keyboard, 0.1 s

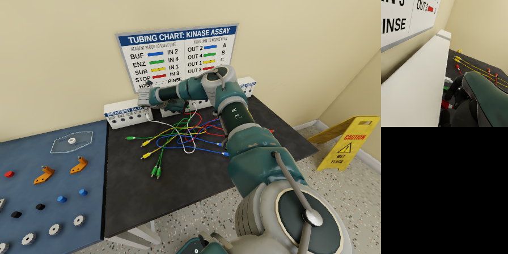R -55 486 594, 17 92 36, 94 -26 21, 8, tips 14 32 105, 17 65 108, 7 45 62, -11 44 56, -22 42 51. Base. Head -41 46. Camera 533, 0 72 69, 100 0 0

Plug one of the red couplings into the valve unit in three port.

> a3 r12 s10 q2 x1 thumb 1 -1 0 index 0 0 -1 middle 0 0 1 ring 0 -1 1
